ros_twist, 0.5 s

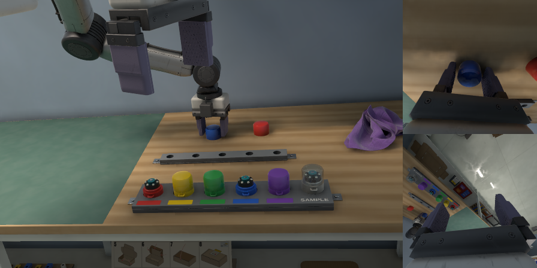R 446 49 383, 0 0 -100, 0 -100 0, 94. L 92 587 22, 0 0 -100, 95 31 0, 54. Base. Camera 752 -289 500, -57 71 -41, 80 58 -11

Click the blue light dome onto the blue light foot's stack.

right_twist: {linear: {x: 0.000, y: 0.000, z: 0.000}, angular: {x: 0.00, y: 0.00, z: 0.00}}
right_gripper: {position: 0.094}
left_twist: {linear: {x: 0.000, y: 0.000, z: 0.000}, angular: {x: 0.00, y: 0.00, z: 0.00}}
left_gripper: {position: 0.035}
cmd_vel: {linear: {x: 0.000, y: 0.000}, angular: {z: 0.000}}
